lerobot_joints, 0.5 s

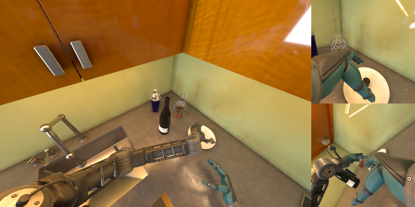R joints 42 53 -84 96 -135 -29 -81, 500 -80 115, -3 100 0, 100 3 0, 96, tips 15 -12 123, 21 106 124, 4 107 125, -13 107 122. L joints 37 8 -47 81 -15 -64 106, 697 18 121, 52 -42 -74, -73 -67 -13, 96, tips 15 12 123, 23 -101 126, 6 -106 126, -10 -40 66. Torso joints 488. Base. Camera 225 50 740, 57 44 -70, 61 -79 0
{"right_j1.pos": 41.7, "right_j2.pos": 53.3, "right_j3.pos": -84.0, "right_j4.pos": 95.5, "right_j5.pos": -134.6, "right_j6.pos": -28.9, "right_j7.pos": -81.2, "right_grip.pos": 100, "right_thumb_x.pos": 15.3, "right_thumb_y.pos": -12.2, "right_thumb_z.pos": 122.5, "right_index_x.pos": 20.9, "right_index_y.pos": 105.9, "right_index_z.pos": 124.1, "right_middle_x.pos": 3.7, "right_middle_y.pos": 106.6, "right_middle_z.pos": 125.0, "right_ring_x.pos": -12.9, "right_ring_y.pos": 106.6, "right_ring_z.pos": 122.0, "left_j1.pos": 37.1, "left_j2.pos": 8.2, "left_j3.pos": -46.9, "left_j4.pos": 80.5, "left_j5.pos": -14.9, "left_j6.pos": -63.6, "left_j7.pos": 106.2, "left_grip.pos": 100, "left_thumb_x.pos": 15.3, "left_thumb_y.pos": 12.1, "left_thumb_z.pos": 122.8, "left_index_x.pos": 23.1, "left_index_y.pos": -101.3, "left_index_z.pos": 125.7, "left_middle_x.pos": 6.3, "left_middle_y.pos": -105.9, "left_middle_z.pos": 125.6, "left_ring_x.pos": -10.0, "left_ring_y.pos": -40.5, "left_ring_z.pos": 66.0, "t1.pos": 487.6, "forward.pos": 0.0, "left.pos": 0.0, "turn_left.pos": 0.0}

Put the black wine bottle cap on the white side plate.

{"right_j1.pos": 41.6, "right_j2.pos": 53.2, "right_j3.pos": -84.0, "right_j4.pos": 95.4, "right_j5.pos": -134.6, "right_j6.pos": -29.1, "right_j7.pos": -81.3, "right_grip.pos": 100, "right_thumb_x.pos": 15.1, "right_thumb_y.pos": -13.1, "right_thumb_z.pos": 122.5, "right_index_x.pos": 20.9, "right_index_y.pos": 106.0, "right_index_z.pos": 123.8, "right_middle_x.pos": 3.7, "right_middle_y.pos": 106.4, "right_middle_z.pos": 125.8, "right_ring_x.pos": -12.8, "right_ring_y.pos": 105.7, "right_ring_z.pos": 122.1, "left_j1.pos": 35.0, "left_j2.pos": 9.8, "left_j3.pos": -46.6, "left_j4.pos": 88.8, "left_j5.pos": -14.6, "left_j6.pos": -69.1, "left_j7.pos": 104.6, "left_grip.pos": 100, "left_thumb_x.pos": 15.3, "left_thumb_y.pos": 12.5, "left_thumb_z.pos": 122.7, "left_index_x.pos": 23.5, "left_index_y.pos": -105.8, "left_index_z.pos": 123.6, "left_middle_x.pos": 6.0, "left_middle_y.pos": -106.3, "left_middle_z.pos": 125.5, "left_ring_x.pos": -10.0, "left_ring_y.pos": -40.6, "left_ring_z.pos": 65.9, "t1.pos": 488.5, "forward.pos": -0.2, "left.pos": 0.1, "turn_left.pos": 0.0}
